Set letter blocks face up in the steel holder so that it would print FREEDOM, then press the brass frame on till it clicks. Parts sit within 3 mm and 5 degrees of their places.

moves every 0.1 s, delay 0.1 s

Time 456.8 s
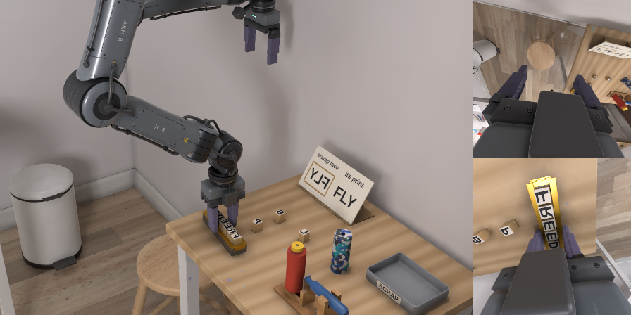C531 R496742573500600500411500454041e438634529 L521670669500600500555500416094e433633656

R500497500
hold
R500499500
R501501500
R501501500
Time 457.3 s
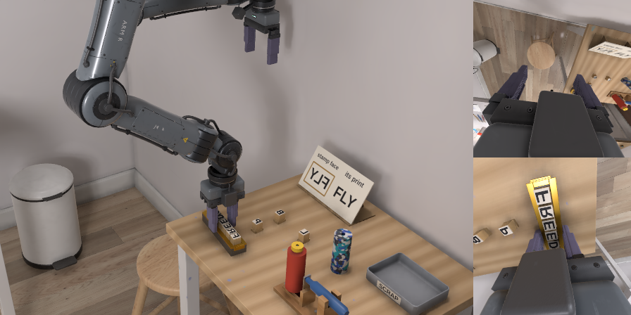C531 R496742573500600500411500454041e438634529 L521670669500600500555500416094e433633656

hold
hold
R501500500500500500520
hold
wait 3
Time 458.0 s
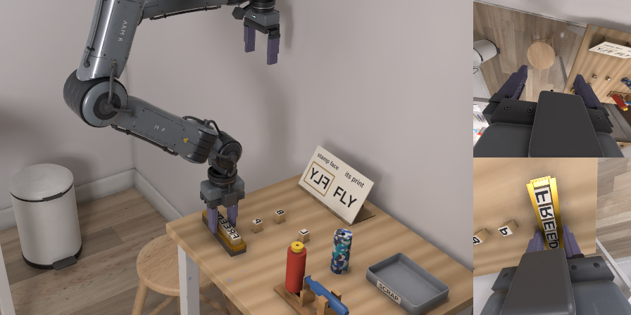C531 R496742573500600500411500454047e438634529 L521671669500600500555500416094e433633656

hold
hold
hold
R500498500
R500496500
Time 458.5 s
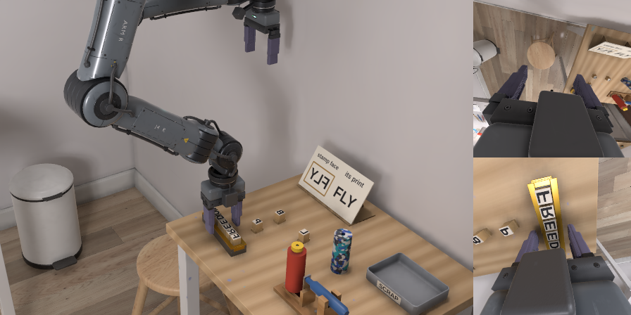C531 R497742573500600500411500454061e438634529 L521670669500600500555500416094e433633656

R500489500
R499479500
R499471500
R500468500
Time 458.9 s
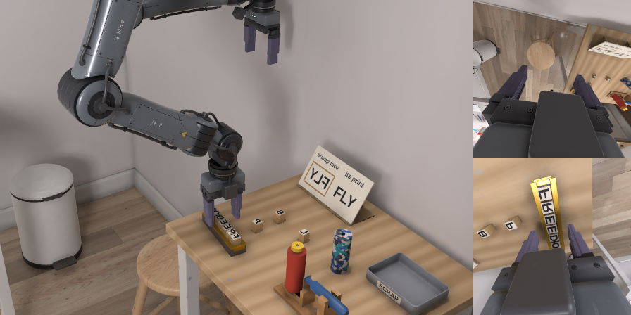C531 R496735573500600500411500454061e435633528 L521670669500600500555500416094e433633656

R501468500
R500469500
R500476500
R500486500
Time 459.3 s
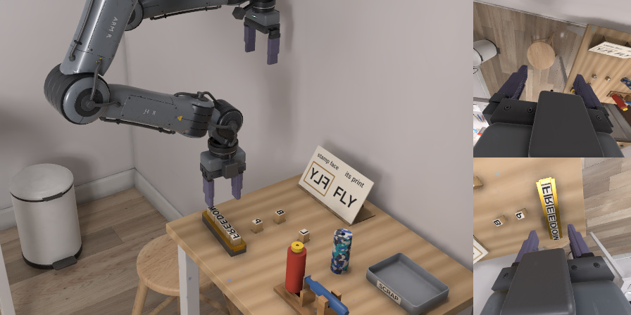C531 R496721573500600501411500454061e431629524 L521670669500600500555500416094e433633656

R500493500
hold
hold
hold
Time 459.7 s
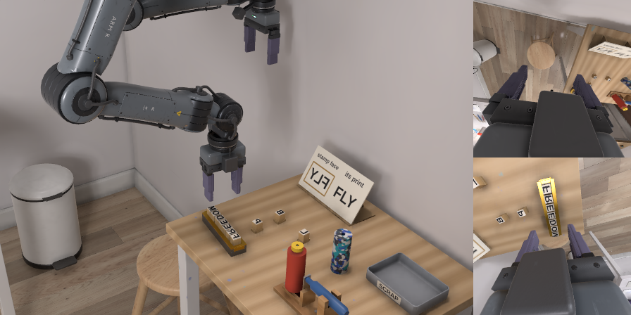C531 R496718573500600500411500454061e430629522 L521671669500600500555500416094e433633656

hold
hold
hold
hold
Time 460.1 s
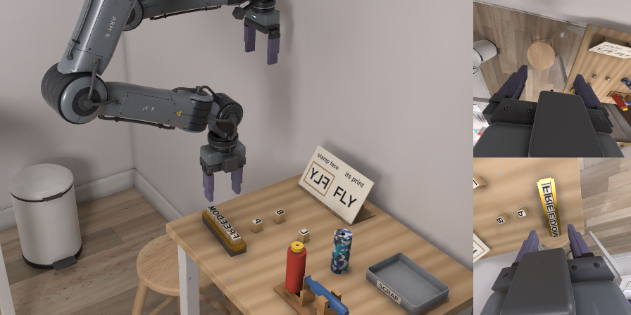C531 R496718573500600500411500454061e430629522 L521670669500600500555500416094e433633656

hold
hold
hold
hold
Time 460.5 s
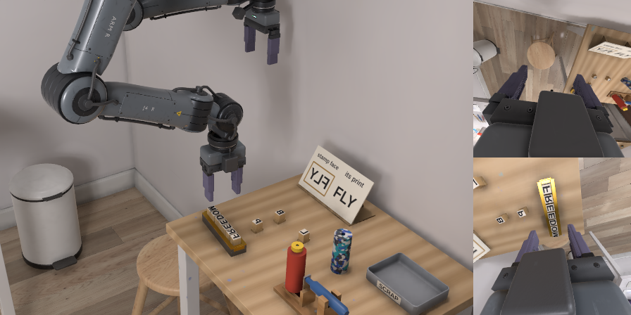C531 R496718573500600500411500454061e430629522 L521670669500600500555500416094e433633656

done
